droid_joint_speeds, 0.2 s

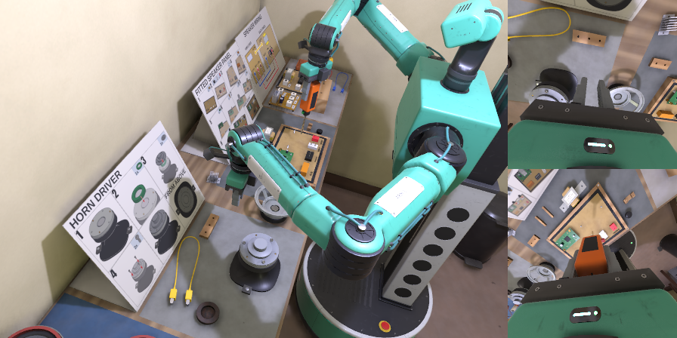R joints 114 33 -97 119 -70 86 -64, 450 -84 249, -1 0 -100, -53 -85 1, 42. L joints 94 66 -94 108 91 -89 40, 546 379 141, 1 0 -100, -2 -100 0, 21. Torso joints 564. Base. Camera 371 1124 950, 14 -73 -67, -95 -29 12

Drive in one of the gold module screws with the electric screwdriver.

[-0.13, -0.63, 0.12, -0.35, -0.06, -0.04, -0.51, 0.71, 0.01, 0.00, 0.00, 0.00, 0.01, -0.01, 0.00, 0.81, -0.005, 0.000, 0.000, 0.00]
